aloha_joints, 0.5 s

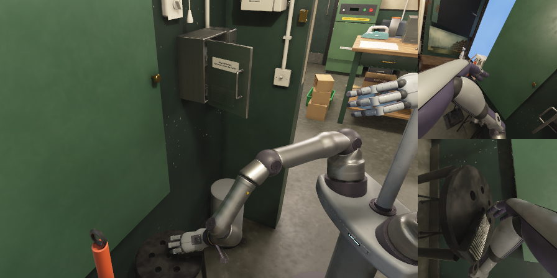R joints -12 87 51 81 -51 -112, 683 -152 609, 7 -62 -78, 100 2 7, 106, tips 17 -20 131, 29 124 132, 6 125 133, -18 124 129. L joints -86 -26 131 -71 71 146, 262 75 1315, 48 -76 -44, -86 -50 -9, 106, tips 17 12 136, 28 -115 137, 6 -116 138, -18 -116 134. Camera 760 614 1563, -18 -84 -51, -98 21 0
[-1.501, -0.459, 2.280, -1.233, 1.231, 2.554, 1.00, 0.017, 0.012, 0.136, 0.028, -0.115, 0.137, 0.006, -0.116, 0.138, -0.018, -0.116, 0.134, -0.206, 1.526, 0.895, 1.410, -0.897, -1.955, 1.00, 0.017, -0.020, 0.131, 0.029, 0.124, 0.132, 0.006, 0.125, 0.133, -0.018, 0.124, 0.129]

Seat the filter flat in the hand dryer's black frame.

[-1.502, -0.459, 2.280, -1.233, 1.231, 2.554, 1.00, 0.017, 0.012, 0.136, 0.028, -0.115, 0.137, 0.006, -0.116, 0.138, -0.018, -0.116, 0.134, -0.204, 1.532, 0.892, 1.405, -0.896, -1.951, 1.00, 0.017, -0.015, 0.135, 0.028, 0.117, 0.136, 0.005, 0.117, 0.137, -0.017, 0.116, 0.133]
